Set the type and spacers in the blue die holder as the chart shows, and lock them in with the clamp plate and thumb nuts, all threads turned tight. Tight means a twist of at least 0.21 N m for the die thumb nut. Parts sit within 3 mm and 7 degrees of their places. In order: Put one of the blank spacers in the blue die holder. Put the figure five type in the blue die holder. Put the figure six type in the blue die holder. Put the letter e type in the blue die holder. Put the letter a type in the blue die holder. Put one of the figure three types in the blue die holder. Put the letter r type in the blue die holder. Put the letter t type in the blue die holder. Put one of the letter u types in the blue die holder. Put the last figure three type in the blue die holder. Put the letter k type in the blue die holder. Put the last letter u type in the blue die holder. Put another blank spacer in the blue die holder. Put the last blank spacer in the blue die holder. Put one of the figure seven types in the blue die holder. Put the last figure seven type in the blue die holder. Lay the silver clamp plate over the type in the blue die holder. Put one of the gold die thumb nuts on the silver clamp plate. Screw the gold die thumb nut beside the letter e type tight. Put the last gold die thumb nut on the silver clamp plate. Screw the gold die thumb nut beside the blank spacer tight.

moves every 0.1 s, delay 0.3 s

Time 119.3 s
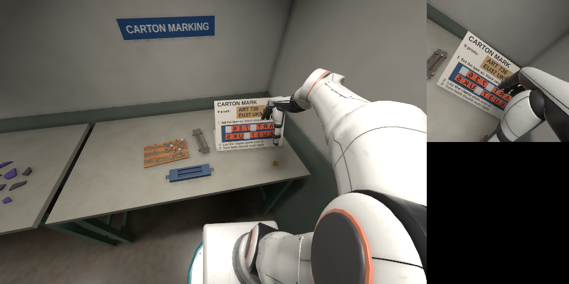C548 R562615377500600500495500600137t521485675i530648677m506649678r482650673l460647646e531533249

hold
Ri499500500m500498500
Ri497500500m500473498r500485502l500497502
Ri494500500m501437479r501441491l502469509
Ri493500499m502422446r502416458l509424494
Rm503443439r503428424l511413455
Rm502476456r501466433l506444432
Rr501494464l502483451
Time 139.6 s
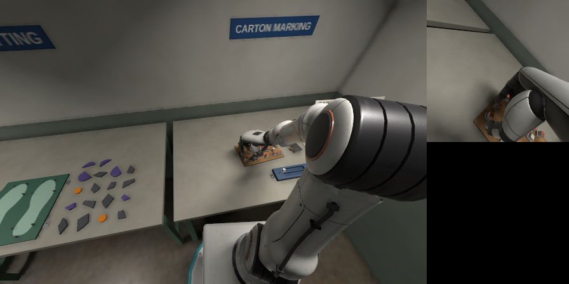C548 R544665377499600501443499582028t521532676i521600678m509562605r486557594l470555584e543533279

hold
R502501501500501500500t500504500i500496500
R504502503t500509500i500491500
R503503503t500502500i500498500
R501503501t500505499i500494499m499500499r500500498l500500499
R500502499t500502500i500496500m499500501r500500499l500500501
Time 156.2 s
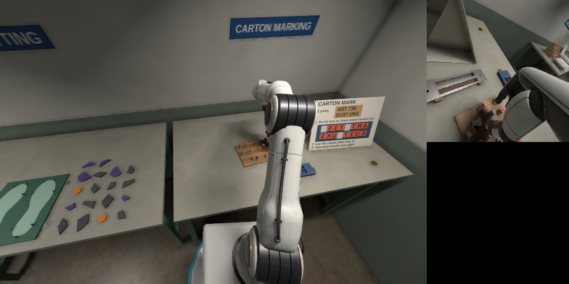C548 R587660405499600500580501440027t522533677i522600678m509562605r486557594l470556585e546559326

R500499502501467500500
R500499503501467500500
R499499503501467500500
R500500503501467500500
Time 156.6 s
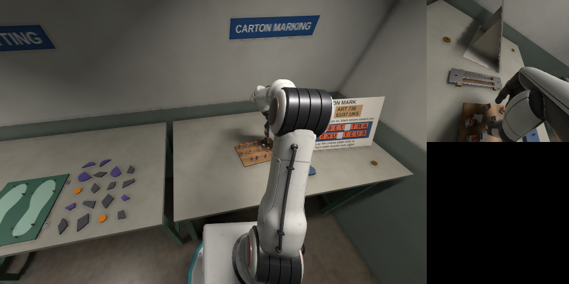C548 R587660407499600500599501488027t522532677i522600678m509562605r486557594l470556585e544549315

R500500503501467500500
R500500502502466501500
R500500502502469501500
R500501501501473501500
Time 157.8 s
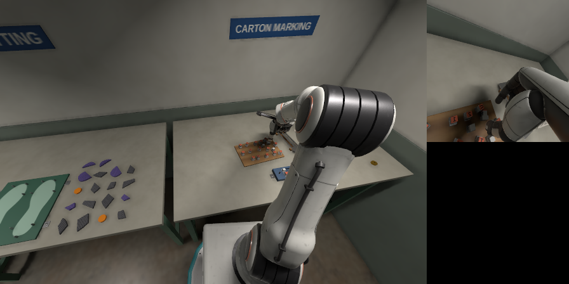C548 R586662411498600499546502589027t522532677i522600678m509562605r486557594l470556585e549540298

R500502501501487501500
R500501501501487501500
R500502501500488501500
R500504501500489501500
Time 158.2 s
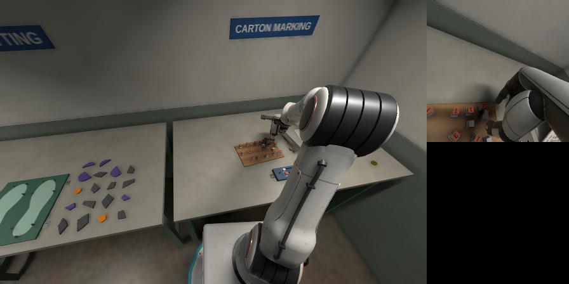C548 R586663411498600498527503596027t522532677i522600678m509562605r486557594l470556585e551540298

R500503500501492501500
hold
hold
hold
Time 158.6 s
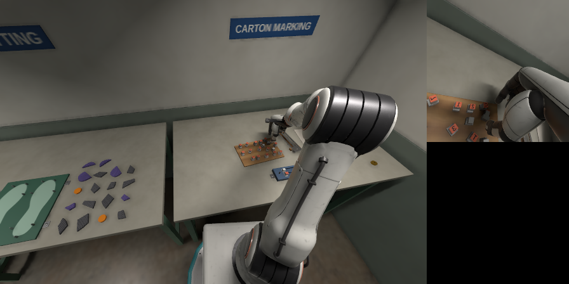C548 R586665412498600498510503599027t522532677i522600678m509562605r486557594l470556585e554542301

Rt500502500i500499500
R498503500500501500500i500498500
R497506500t500506499i500494499m500500498r500500498l501500499
R497509499t500502500i500497500m499500500r500501500l501500500
R499510499t500502500r500501500
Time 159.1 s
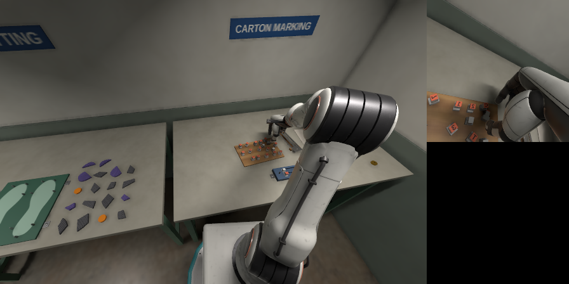C548 R586665412498600498509502600027t522533677i522600678m509562605r486557594l470556585e555542301

R500511499t500504499i500495499m500500499r500500498l500500499
R500510499t500499500i500499500m500501501r500499500l500500501
R500509499t500503500i500495499m500501500r500500499l500500499
R500508499t499499501i499501501m500500502r500500501l500500501
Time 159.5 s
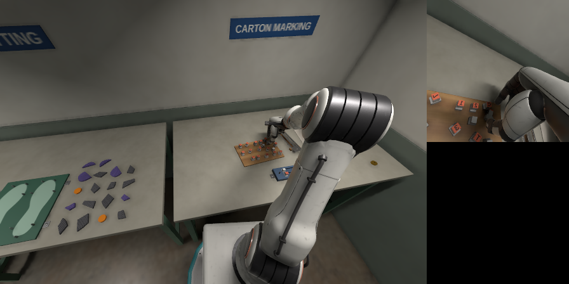C548 R585669412498600498509502600022t522536676i522597678m508561605r486557594l470556584e555543303

R500506499t500502500i500498500m500500501
R499504500t499499500i499502500r500500501
R499502499t500499500
R499501499t500502500i500497500
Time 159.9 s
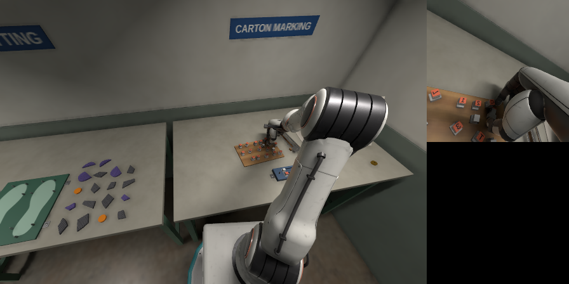C548 R585673412498600498509502600018t522538676i522594678m509562605r486557593l470556584e556545305

R500500499t500504500i500496500
Ri500495500
Rt500504500i500495500
Rt500504500i500495500
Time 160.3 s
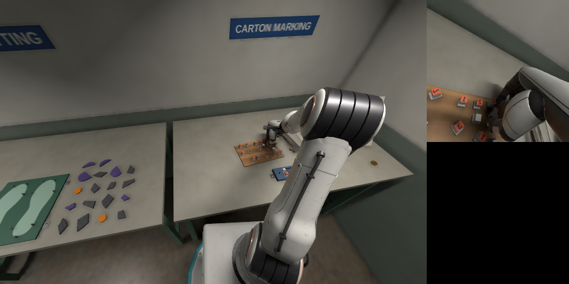C548 R585675412498600498509502600019t521538676i522595678m509562606r486557594l469556585e556545306

Ri500495500
Rt500501499i500497499l501500499
Rt500505499i501494498m500500497r500500497l501500497
Rt501509498i502490497m500499495r500500496l501501496
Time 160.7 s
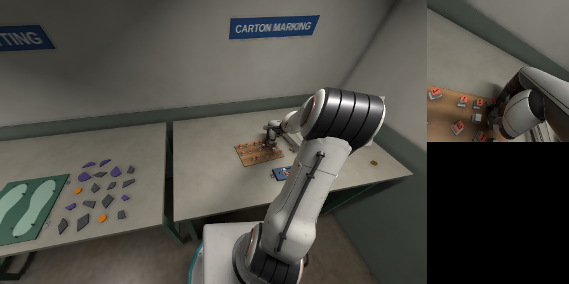C548 R585675412498600498510502600012t522542677i522590678m509562606r486557594l469556585e556545306

Rt501510498i501492498r500500496
R500498499t501511497i501491497m500500495r500500496l501501496
R500492499m500500495r500500496
R499485499500501500500r500501496l501501497
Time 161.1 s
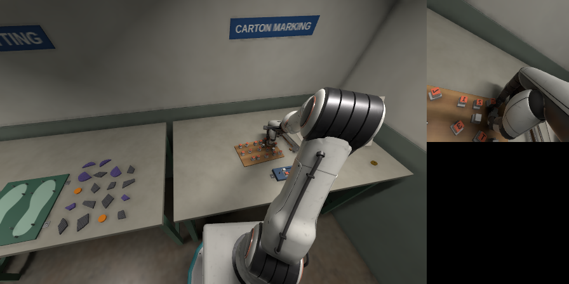C548 R585675412498600498509502600011t522542677i522588678m509562603r486557591l470556582e556545306

R495478498500505500500m500500496r500501496l500501497
R490477497500509500500i501490498m500500496r500501496l500501497
R487484496499510499500
R486492496499509499500m500500496r499501496l500501497
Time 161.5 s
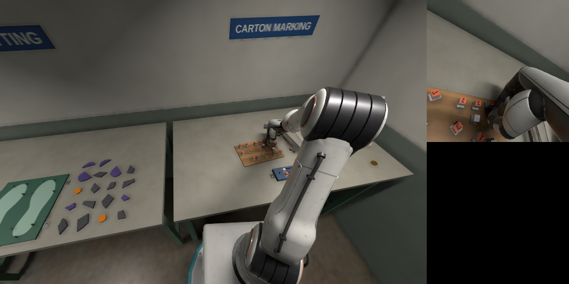C548 R585672412498600498510502599010t522543676i522588678m509561597r486557586l470557578e556544304

R486497496499509500500
R486497496500509500500m500501497r499502498l500501498
R486497496500509500500
R486497496500510500500m500502498r500502499
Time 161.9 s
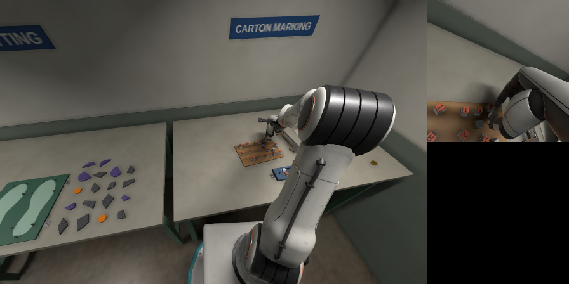C548 R580665411498600498524502597010t522544676i522588678m509562593r486558582l470558575e550540299

R485497497500510499500
R482497496499511499500
R481497496500512500500
R481497496500512500500
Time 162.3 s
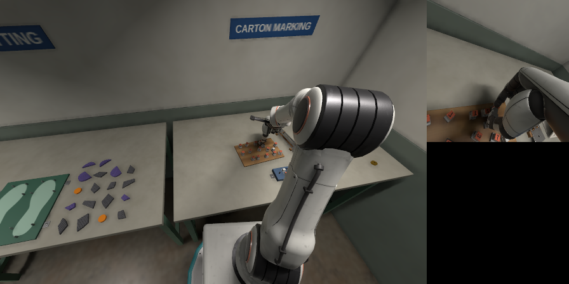C548 R574664410497600499537502593011t522544676i522588678m509563590r486560580l469559573e546539296

R482498495500511500500
R475499494500515500500
R462499492500522500500
R452498490499527500500
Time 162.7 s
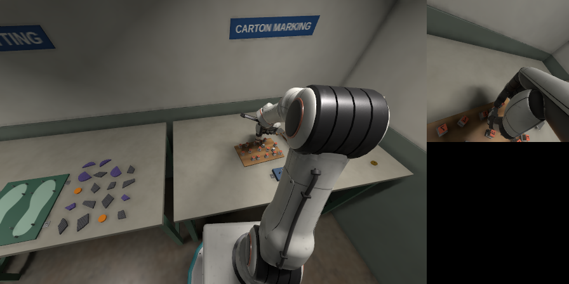C548 R566663408497600499553502585011t522544676i522588678m509564589r486560580l469559573e542538295

R449499489499529500500
R448501489499530500500
R449503489499530500500
R449504489498530501500
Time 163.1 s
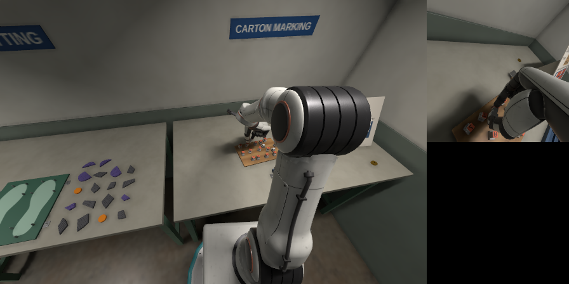C548 R551663405497600501577502564011t522544676i522588678m509564589r486560580l469559573e536538295

R450506489498530501500
R458511490498527501500
R471517493498521502500
R485519496498513502500
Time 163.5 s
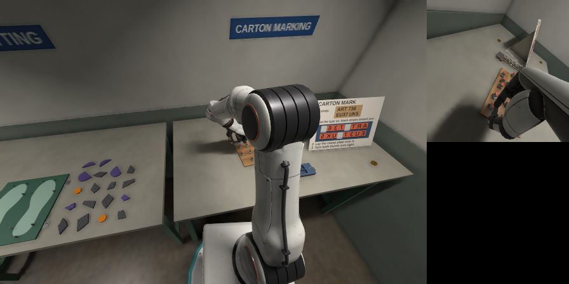C548 R529663400498600503597501523011t522544676i522588678m509564589r486560580l469559573e525542303

R494517497
R499512498
hold
Rt500509498r499501499l500500499
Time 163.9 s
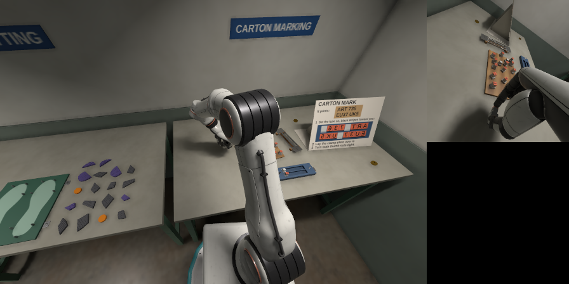C548 R516669397500600503600501491011t522544676i522588678m509564589r486560580l469559573e517550313

R500499499500500501500
hold
R501500499
R502502499
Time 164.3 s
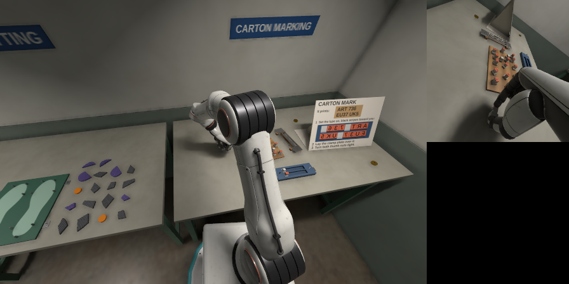C548 R515673397499600502600502490011t522544676i522588678m509564589r486560580l469559573e516551314

R502505499
R501505499500500501500
R501505499
R501504499
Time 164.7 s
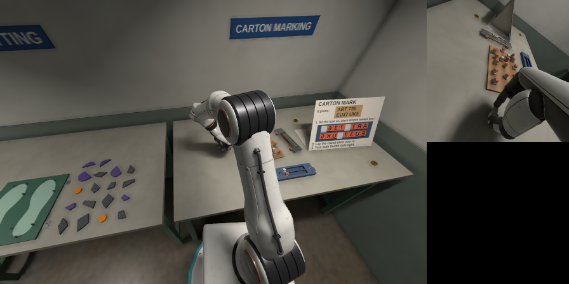C548 R515673397498600502600502490012t521543676i522588678m509564589r485561579l468559572e516551314

R501504499
R501503499
R501502499
R500501499
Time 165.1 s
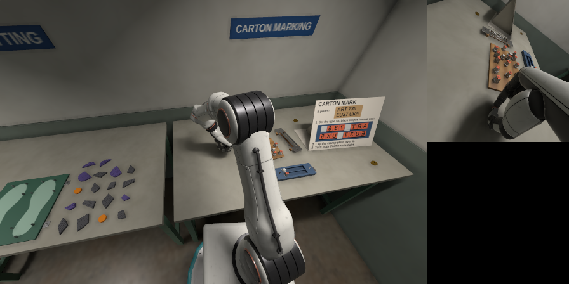C548 R515676397497600502599503490012t521543676i522588678m509564589r485561579l468559572e516552315

R500501499
hold
hold
hold
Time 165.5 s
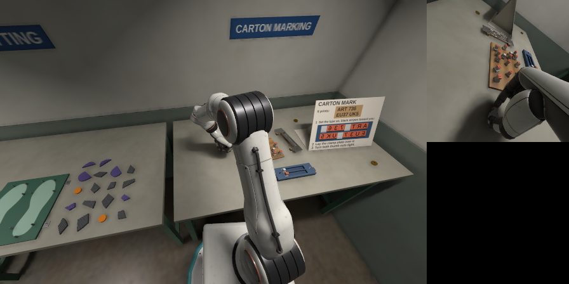C548 R515677397497600502599503490012t521543676i522588678m509564589r485561579l468559572e516552316

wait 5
R501499499t500504499i501495499
Rt500499500i500501500
hold
Rt500499500i499502500
Rt500498500i499502500
Rt500497500i499503500
Rt500495500i500505500m500500503r500499502l500499502
Rt500497500m500498510r501497509l501497508
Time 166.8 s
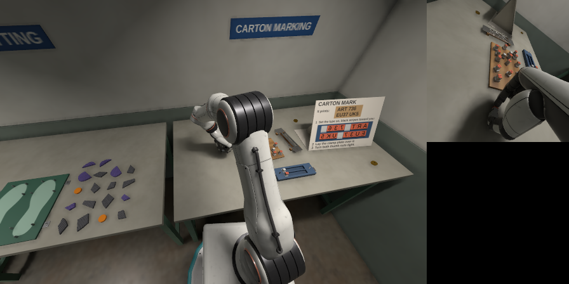C548 R515678397497600502599503490014t521541676i521590678m509564589r485561579l468559572e516552316

Rt500499500m500499507r500498507l501498506
Rm499499510l502498508
R501495499m499500508r500498505l501499506
R501488499l501498504
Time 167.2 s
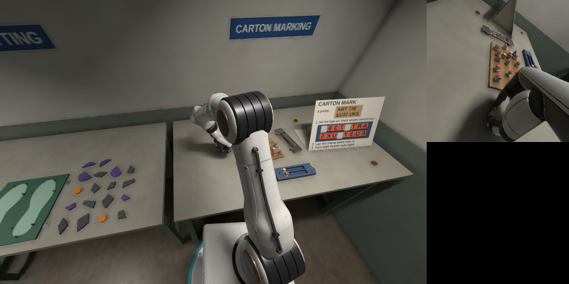C548 R515678397497600502599503490021t521537676i521595679m509562595r486558585l469557577e516552316

R501482499498504500500t500495500i500504499r500498504l500500503
R502480497494511500500m500500502r500500503
R504484493489519502500
R506490487484526504500r500501502l501500500
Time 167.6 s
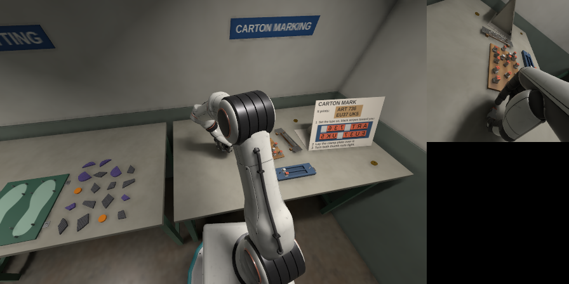C548 R515674397497600501599503490020t521538676i522596679m509562604r486556591l469555583e516551315

R507495485483529506500l501500500
R507498485483530507500
R507499488483530510500
R507500493484530512500
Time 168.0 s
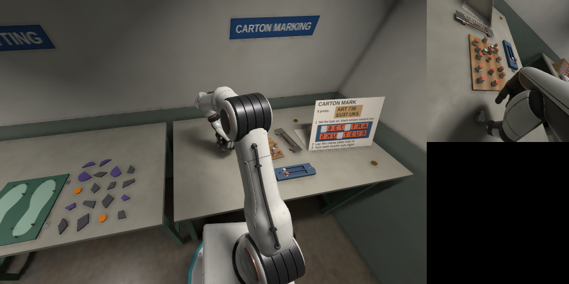C548 R517668392492599485591501459027t521533676i522599678m509562605r486557593l470556585e518556321

R508501499486530514500
R507502503488530515500
R506503508490530516500
R505503512491531518500
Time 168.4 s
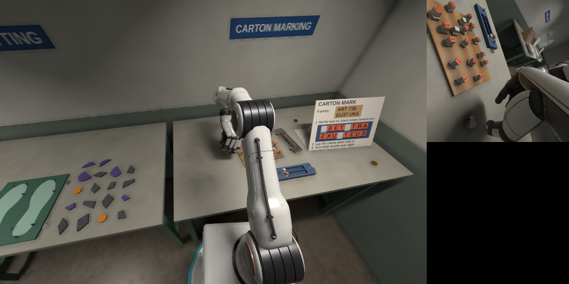C548 R518667388468590472563498422027t521533676i522600678m509562605r486557594l470556585e526567332

R505503513494530518500
R504504511496527517500
R503503507498521514500
R502503504500516510500
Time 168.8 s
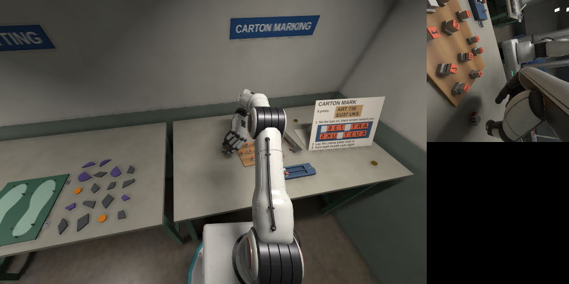C548 R518667392437575481523495403027t521533676i522600678m509562605r486557594l470556585e540577340

R501501501501509506500
R501500499500504502500
hold
hold
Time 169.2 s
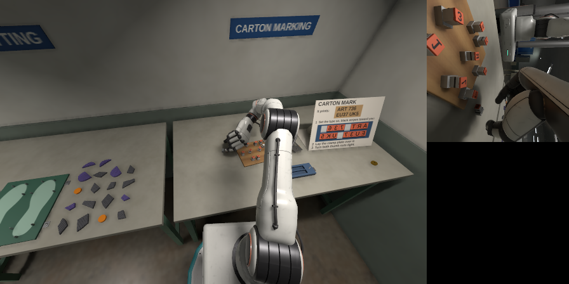C548 R518668397421562500495493400027t521533676i522600678m509562605r486557594l470556585e551579340

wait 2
R501501498501501499500t500503500i499498500
R502503497501501497500t500509500i499493500
R502504497t501501500i499500500
R501505498t501505499i501496499m500500498r500500498l500500498
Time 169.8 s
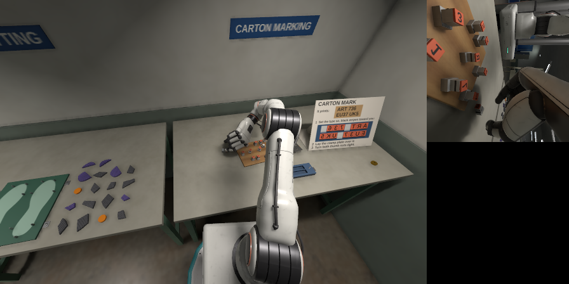C548 R518668397421562501494493400027t521533676i522600678m509562605r486557594l470556585e552579339

R500507499t500502500i500497500m500501500r500500501l500499500
R500508500r500500501
R500508499t499502501m500500501r500500501l500500501
R500508499t500503500i500496500
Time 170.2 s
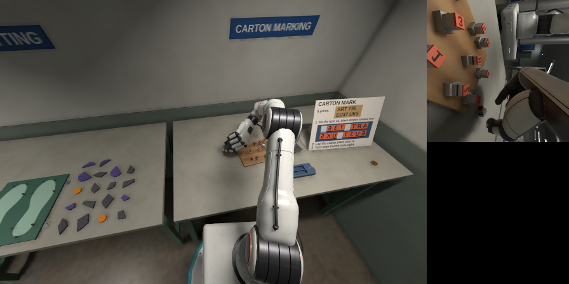C548 R519670396423564502493494400021t522537676i521597678m509562605r486557593l470556584e552578339

R500507499t500501500i500499500
R500507499t500505499i500495499m500500499r500500498l501500499
R500506499t500499500i499500500m500500501r500501500l501500500
R500504500t500503499i500497499m500500499r500500499l501500499
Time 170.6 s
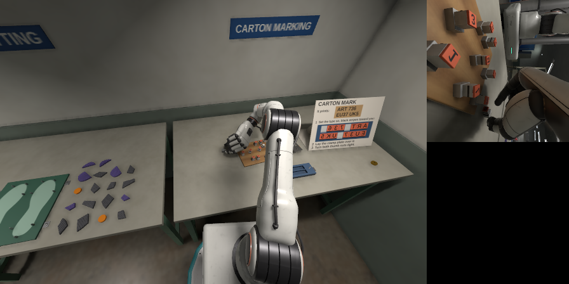C548 R519674396423564502493494400016t521541677i522593678m509562605r486557594l469555585e552580340

R501503500t500500501i500500501m500500501r500500501l500500501
R501502499t500501500i500499500
R500501499t500504499i500496499m500500498r500500498l500500498
Rt500503500i500496500m500500501r499500500l501500500
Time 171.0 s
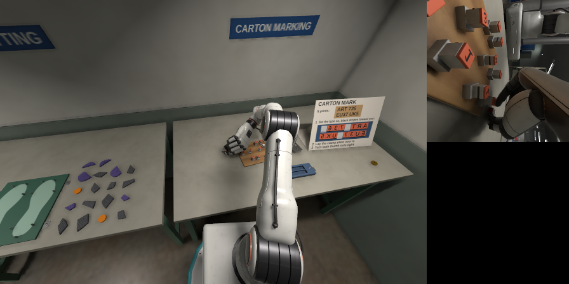C548 R519677396423564502493494400013t521543676i521591678m509562605r486557593l470555584e552581341

Rt500503500r500500501
Ri501498501m499500502
Rt500503500i501495500
Rt500503500i501495500
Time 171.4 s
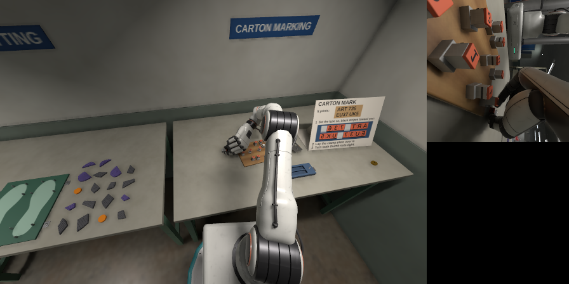C548 R519678396423564502493494400007t522546676i522588677m509562604r486557592l470555583e552582341

Rt500503500i500495500
Rt500503500i500495500
Rt499500500i500499500
Rt500502499i500496498m500500499r500500499
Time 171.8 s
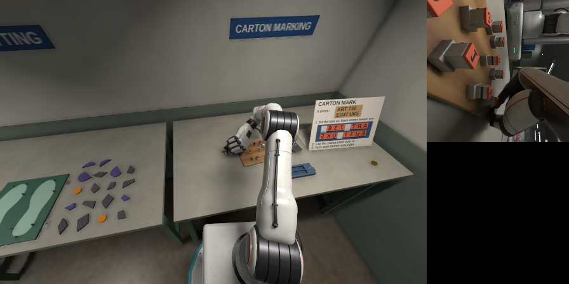C548 R519678396423564502493494400002t522549676i523583678m508562606r486557594l470555585e552582341

Rt500506498i501493497m501500496r500500496l500501497
R500498499t501510497i501491497m501499495l501500496
R500492499m500500495r500500496l501501496
R500486499500500498500m500500495r500500496l501501496
